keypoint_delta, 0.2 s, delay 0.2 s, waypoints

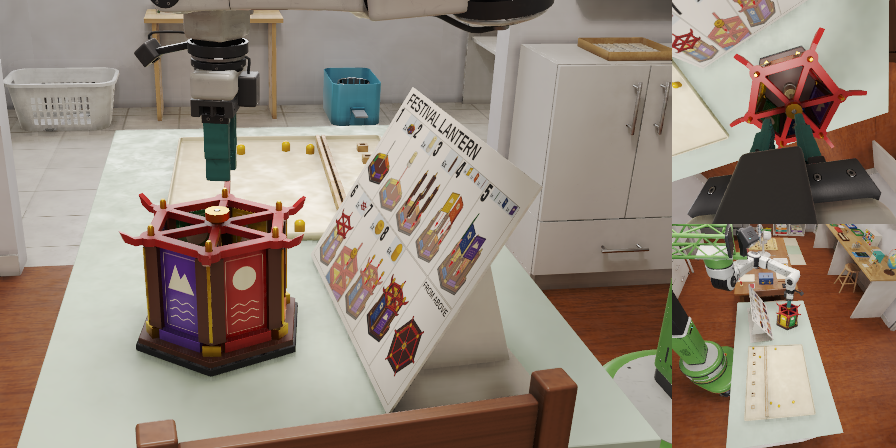R -132 336 964, 0 100 0, -6 0 -100, 31. Base. Camera 557, 1 39 92, 100 -2 0

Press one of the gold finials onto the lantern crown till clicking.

R520510580514500497486500503 B500500500
